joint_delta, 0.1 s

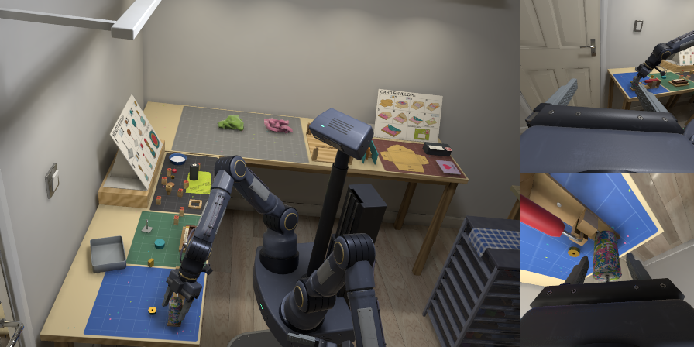R joints -25 48 19 90 -51 39 36, 507 115 64, 35 25 -90, -57 82 0, 70. L joints 94 4 3 106 67 109 43, 254 474 257, 88 -47 -7, -48 -88 -4, 110. Torso joints 416. Base. Camera 637 1183 1285, -27 -81 -53, -96 24 12

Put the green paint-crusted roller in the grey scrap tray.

R500500500500500501500460
